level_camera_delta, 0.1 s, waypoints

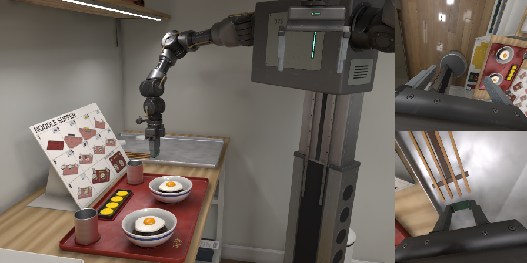R -181 487 1412, 0 100 0, 27 0 96, 43. L 243 50 732, 0 100 0, -97 0 23, 110. Base. Camera 1324, 1 26 96, 100 -2 0

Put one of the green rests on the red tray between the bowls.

R500464490500500500492 L501500500499500500500 B500500500
